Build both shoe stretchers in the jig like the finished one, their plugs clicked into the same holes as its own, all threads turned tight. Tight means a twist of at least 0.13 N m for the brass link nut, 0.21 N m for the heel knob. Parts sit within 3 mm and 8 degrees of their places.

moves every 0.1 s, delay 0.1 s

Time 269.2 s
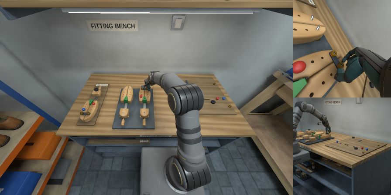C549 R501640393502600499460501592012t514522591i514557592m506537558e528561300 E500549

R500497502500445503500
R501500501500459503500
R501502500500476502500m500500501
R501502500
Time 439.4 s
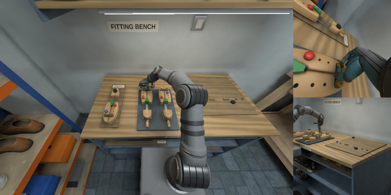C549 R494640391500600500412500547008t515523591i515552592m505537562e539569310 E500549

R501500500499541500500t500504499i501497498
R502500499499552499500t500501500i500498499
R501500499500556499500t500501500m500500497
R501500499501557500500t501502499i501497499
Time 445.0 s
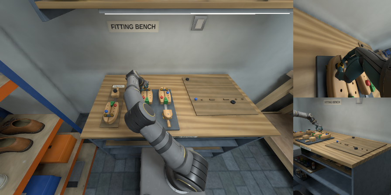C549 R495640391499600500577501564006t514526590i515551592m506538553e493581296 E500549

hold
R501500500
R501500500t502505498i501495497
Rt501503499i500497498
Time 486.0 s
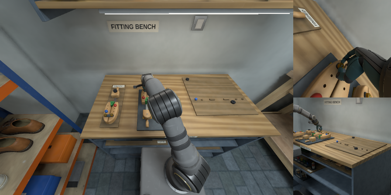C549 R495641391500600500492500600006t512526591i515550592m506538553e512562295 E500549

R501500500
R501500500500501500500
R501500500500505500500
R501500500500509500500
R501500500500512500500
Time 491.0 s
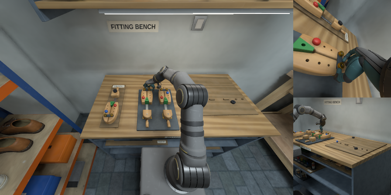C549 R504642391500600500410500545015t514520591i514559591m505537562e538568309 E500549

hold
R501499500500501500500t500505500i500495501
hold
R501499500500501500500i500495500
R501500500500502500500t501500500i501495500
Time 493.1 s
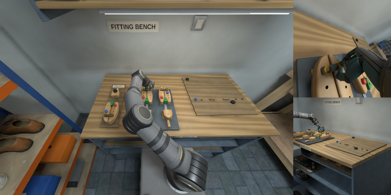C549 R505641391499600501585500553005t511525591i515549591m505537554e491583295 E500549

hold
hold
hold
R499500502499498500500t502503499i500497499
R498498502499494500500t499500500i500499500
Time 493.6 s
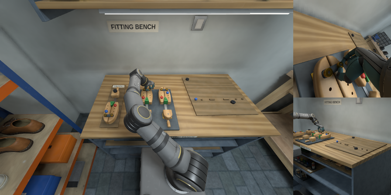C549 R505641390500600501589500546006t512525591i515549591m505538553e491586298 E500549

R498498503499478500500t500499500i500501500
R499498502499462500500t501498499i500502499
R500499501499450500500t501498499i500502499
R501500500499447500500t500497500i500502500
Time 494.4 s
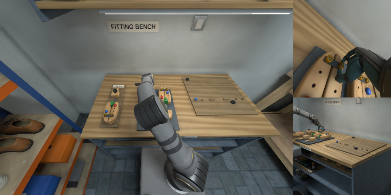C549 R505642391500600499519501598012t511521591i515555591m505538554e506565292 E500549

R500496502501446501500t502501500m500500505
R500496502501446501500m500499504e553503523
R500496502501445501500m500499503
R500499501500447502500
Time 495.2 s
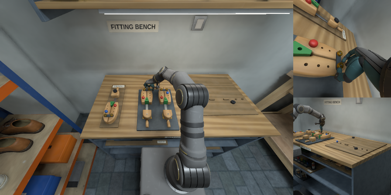C549 R504641391501600500413500550011t514523591i514557591m505536562e537567308 E500549

hold
hold
hold
R501499500500501500500t501505500i501495501
R500499500
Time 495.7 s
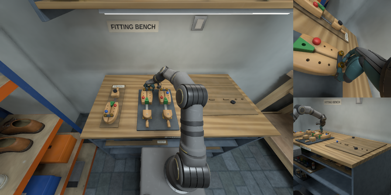C549 R504642391500600500411500545011t514523591i514557591m505536562e538568309 E500549

R500499500500501500500i501495500
R500500500500502500500t500498500i500494500
Rt500498499i500499499
R500500500500503500500t501506496i501493496m500500499
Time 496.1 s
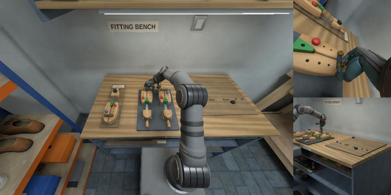C549 R504642391500600500412500547007t514524591i515551592m505536562e538568309 E500549

R501500500500508500500t502515493i503487492m500500497
R501499500500513500500t503519490i504483489
R501499500500516500500m500500497
R501499500500517500500t503519489i504482488m500500497
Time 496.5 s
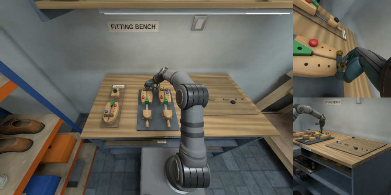C549 R504642391500600500417500556005t514526590i515551592m505536559e537566308 E500549

R501499500500518500500
R500499500500518500500m500500497
R500499500500517500500
R500499500500517500500
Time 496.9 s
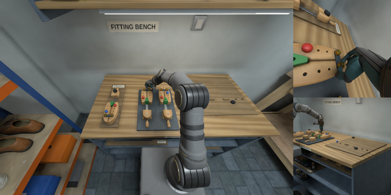C549 R504642391500600500431500573005t514526590i515551592m505537556e535563304 E500549

R500499500500517500500t503519489m500500498
R501499500500517500500
R501499500500514500500
R501499500500510500500i504481487m500501499
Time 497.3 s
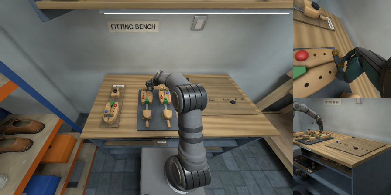C549 R504642391500600500448500585005t513526591i515551592m505537554e531561301 E500549

R501499501500507500500
R501499501500506500500
R501499500500506500500
R501499500500506500500
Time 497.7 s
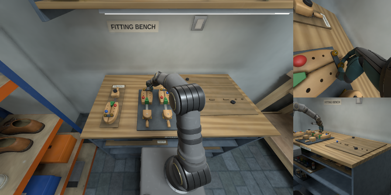C549 R504642391500600500456500590006t512526591i515551592m505537553e529560300 E500549

R501500500500506500500
R501500500500506500500
R501500500500506500500
R501500500500506500500
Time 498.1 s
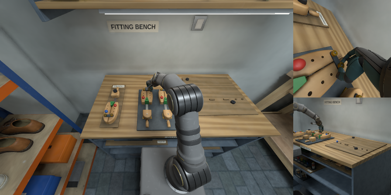C549 R504642391500600500463500593006t512526591i515551592m505537553e527560299 E500549

R501500500500506500500
R501500500500506500500
hold
hold
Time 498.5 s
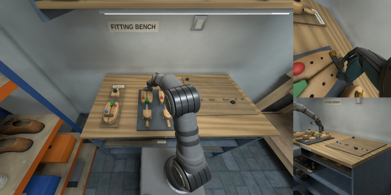C549 R504642391500600500470500595006t512526591i515551592m505537553e525560298 E500549

hold
R500500500500507499500
R500500500500514500500
R500500500500518500500t507519489i504482488
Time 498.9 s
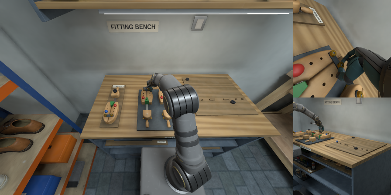C549 R505642391500600500474500597005t512526591i515550592m505537553e524560297 E500549

R500500500500517500500
R499500500500511500500
hold
hold
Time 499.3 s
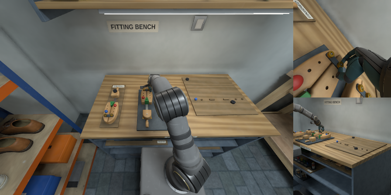C549 R505642391500600500492500600005t512526591i515550592m505537553e516561295 E500549

hold
R498499500500499500500t504510495i502491495
R497498500500495500500t499500500i500499500
R497498500499481500500t500499500i500501500
R498498500499467500500t500498500i499502500
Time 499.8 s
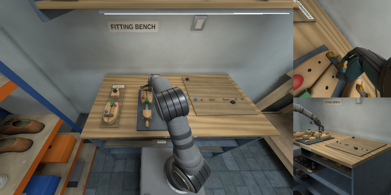C549 R505642391500600500489500599006t511525591i515550592m505537553e517561295 E500549

R499497500500457500500t501497499i500502499
R499496501501454501500i500502499e539507519
R500497501501453501500t501496500i499505499m500499503
R500498501500455501500t502499500i499504500m500500505
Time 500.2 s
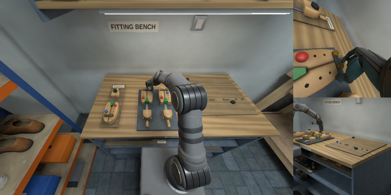C549 R504641391501600500441501580010t512522590i515553591m505537553e531561301 E500549

R501501500500463501500m500500505
R501503500500473501500t502501500m500500505
R501504499500485501500m500500504
Rm500500503
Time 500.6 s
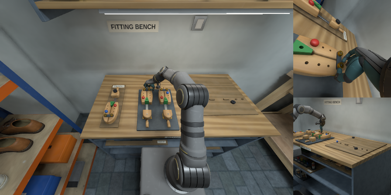C549 R504641391500600500412500547013t514522590i514557592m505537560e538567308 E500549

R501500500500499500500m500500502
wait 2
Rt500503500i500497500
R500500500500501500500t501505500i501495500
hold
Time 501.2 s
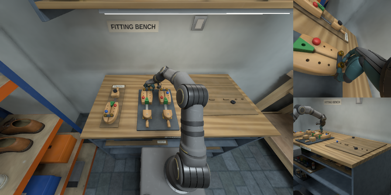C549 R504642391500600500411500545012t514522590i514556592m505537562e538568309 E500549

R500499500500502500500t500499500i501495500
R500499500500502500500t500498500i501495500
R500499500500503500500t500502498i500497498
R501500500500508500500t501512495i501491494m500500498
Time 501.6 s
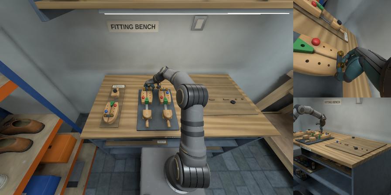C549 R504642391500600500412500547008t514523591i515551592m505537562e538568309 E500549

R501499500500513500500t502519491i503485490m500500497
R501499500500516500500t502519490i503484489
R501499500500517500500t503519491i504484490m500500497
R501499500500517500500t503516493i503486493
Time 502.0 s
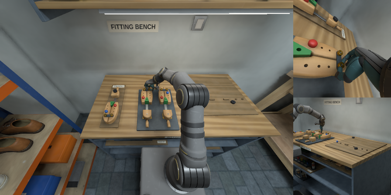C549 R504642391500600500419500558006t514525590i515550591m505537560e537565307 E500549

R500499500500517500500t504517491i503484491m500500497
R500499500500517500500t504515492i503486492
R501500500500518500500t504517490i503485490m500500497
R501500500500518500500t505519489i504483489
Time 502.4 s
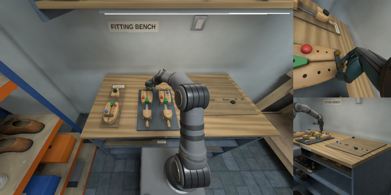C549 R504642391500600500433500574005t512525591i515550592m505537556e534562303 E500549

R501500500500517500500t505520488i503482488m500500498
R501500500500517500500i503482488m500501498
R501500500500517500500t506520488
R501500500500518500500
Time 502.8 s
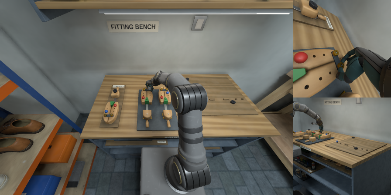C549 R504642391500600500451500587005t512526591i516550592m505537554e530560300 E500549

R501500500500517500500
R501500500500499500500
hold
hold
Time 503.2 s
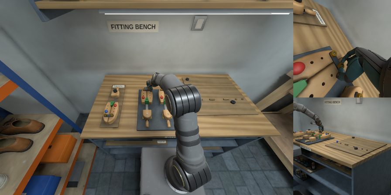C549 R504642391500600501466499594006t511526591i516550592m505538553e526560298 E500549

hold
hold
hold
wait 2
R500500500500508500500
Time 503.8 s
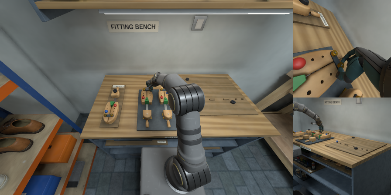C549 R504642391500600501460499592006t512526591i516550592m505538553e528560299 E500549

R500500500500514500500
R501500500500518500500t507520488
R501500500500517500500
hold
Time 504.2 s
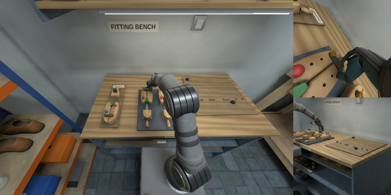C549 R504642391500600501475499597006t511526591i516550592m505538553e524560297 E500549

R501500500500506500500
hold
hold
hold
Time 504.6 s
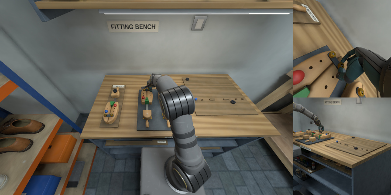C549 R504642391500600501482499598006t511526591i516550592m505538553e521560296 E500549

R501500500499504500500
R501500500499508500500
R501500500500510500500
R500500500500510500500t509520488i503482488
R500500500500507500500
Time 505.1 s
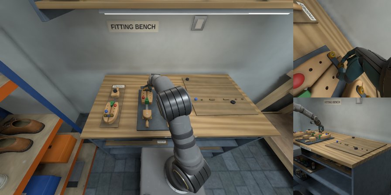C549 R504641391500600500488500599006t511526591i516550592m505538553e518560295 E500549

hold
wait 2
Rt510520487
hold
hold
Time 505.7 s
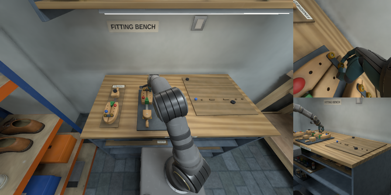C549 R504641391500600500493500600006t511526591i516550592m505538553e516561295 E500549

Rt506511495i501490495
R500500500500500500500t499500500i500499500
R500500500500499500500t500499500i500501500
Rt500498500i500502500
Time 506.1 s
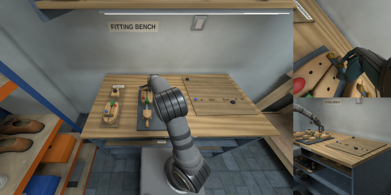C549 R504641391500600501493499600006t510525591i516551592m505538553e516561295 E500549

R501500501500499500500t501497500i500503500
R501500501500499500500t500497500i500503500
Rt501496500i499504500m500499503
Rt502499500m500500505
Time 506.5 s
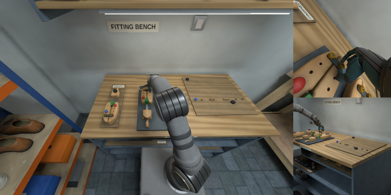C549 R504642391500600500492499600011t511522591i516554592m505538553e517561295 E500549

Rt503500499m500500505
Ri499501499m500500505
Rt502501500m500499504
Rm500499504
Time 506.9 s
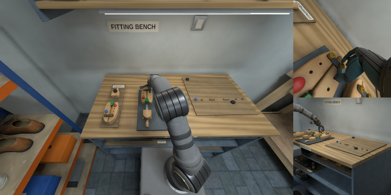C549 R504642391500600501492499600013t513521590i514556592m505537559e517561295 E500549

hold
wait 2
R501493500t499496500i499504500
R504486500
R515482498498501499500
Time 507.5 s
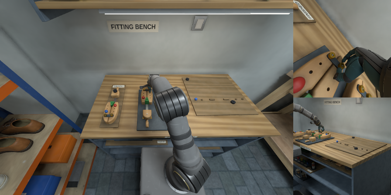C549 R504641391500600500492499600013t514521591i514558591m505536562e517560295 E500549

R531483495496502499500t500499500i500501500
R551487491495504499500
R566491488494505500500
R575495487494506500500
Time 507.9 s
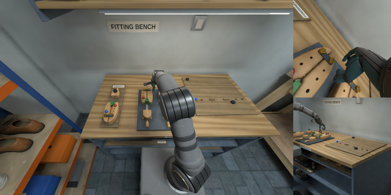C549 R514635390501600497494503600018t514518591i514561591m505536562e521557293 E500549

R578497486495506501500
R579499486497506501500
R579500486498506501500
R579503485500507501500e522499501
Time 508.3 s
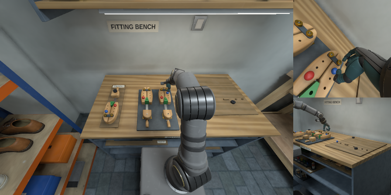C549 R541634384499600491501509600017t514518591i514561591m505536562e532554291 E500549

R578505485502507500500
R577508485503506500500
R576511485504506499500
R570514487505506498500
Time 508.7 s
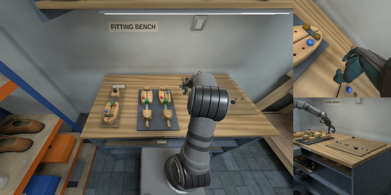C549 R570636379498600493509508599017t514518591i514561591m505536562e540554292 E500549

R559517488505505497500
R539518492504503498500
R523516495
R509510498501501499500
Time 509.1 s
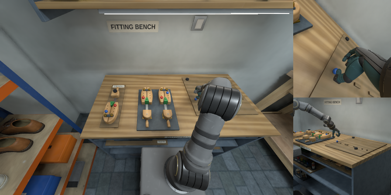C549 R592641374499600499516501599017t514518591i514561591m505536562e549557294 E500549

hold
R500501500
hold
hold
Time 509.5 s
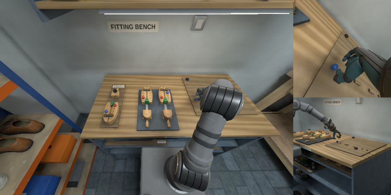C549 R594644374500600499517500599017t514518591i514561591m505536562e551557295 E500549

hold
hold
R499499501
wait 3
R500505501
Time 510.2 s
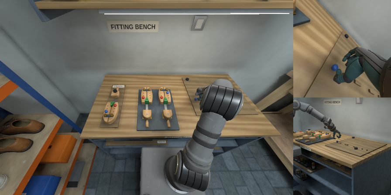C549 R594644374500600499517500599017t514518591i514561591m505536562e551557295 E500549

R500511502501499501500
R501515502
R501516502
R501514501
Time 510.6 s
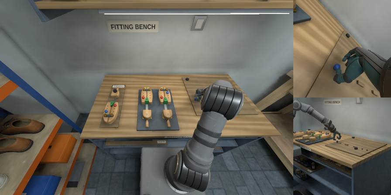C549 R594648375499600500516500599017t514518591i514561591m505536562e552559296 E500549

R500510501
R500506500
R500502500
hold
